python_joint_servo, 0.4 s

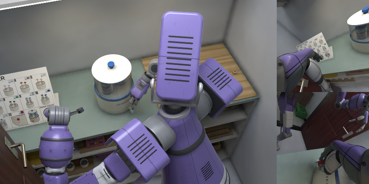R joints 33 40 -24 110 76 -77 -72, 400 -132 105, 25 9 -96, -18 98 5, 13, tips 15 33 124, 23 60 125, 5 62 125, -10 43 55. L joints 42 55 -8 131 52 -96 33, 426 266 280, 0 1 -100, -100 10 0, 96, tips 15 13 123, 21 -106 124, 4 -106 125, -13 -107 122. Torso joints 496. Base. Camera -299 445 1307, 48 -40 -78, -67 -74 -3
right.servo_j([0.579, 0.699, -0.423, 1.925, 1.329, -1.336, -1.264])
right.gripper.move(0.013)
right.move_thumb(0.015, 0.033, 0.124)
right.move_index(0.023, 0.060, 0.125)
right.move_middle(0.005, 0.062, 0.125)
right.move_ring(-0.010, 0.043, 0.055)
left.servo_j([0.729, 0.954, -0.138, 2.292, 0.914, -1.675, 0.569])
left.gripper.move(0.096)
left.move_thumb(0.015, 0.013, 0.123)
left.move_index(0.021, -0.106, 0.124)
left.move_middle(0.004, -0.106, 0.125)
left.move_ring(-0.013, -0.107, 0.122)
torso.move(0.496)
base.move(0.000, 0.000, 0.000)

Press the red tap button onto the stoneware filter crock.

right.servo_j([0.619, 0.639, -0.470, 1.908, 1.282, -1.333, -1.226])
right.gripper.move(0.000)
right.move_thumb(0.015, 0.056, 0.115)
right.move_index(0.022, 0.049, 0.121)
right.move_middle(0.006, 0.049, 0.119)
